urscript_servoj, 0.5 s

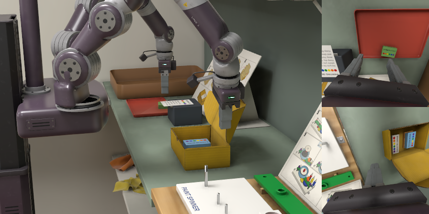R joints 24 38 -10 114 23 42 -40, 440 -291 168, 7 26 -96, 3 96 26, 0. L joints 37 40 24 72 0 45 -49, 440 473 97, -1 -1 -100, 21 98 -1, 69. Torso joints 786. Base. Camera -5 -1613 584, 19 95 -26, 98 -21 -2
servoj([0.4168, 0.6700, -0.1730, 1.9902, 0.4072, 0.7403, -0.6955]) # right
rq_move(255) # right
servoj([0.6440, 0.6979, 0.4166, 1.2500, 0.0011, 0.7843, -0.8601]) # left
rq_move(68) # left
set_torso([0.786])
set_base([0.000, 0.000, 0.0000])

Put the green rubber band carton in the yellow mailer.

servoj([0.4174, 0.6693, -0.1728, 1.9912, 0.4069, 0.7402, -0.6959]) # right
rq_move(243) # right
servoj([0.7193, 0.9146, 0.3602, 1.0581, -0.0092, 0.8078, -0.9279]) # left
rq_move(60) # left
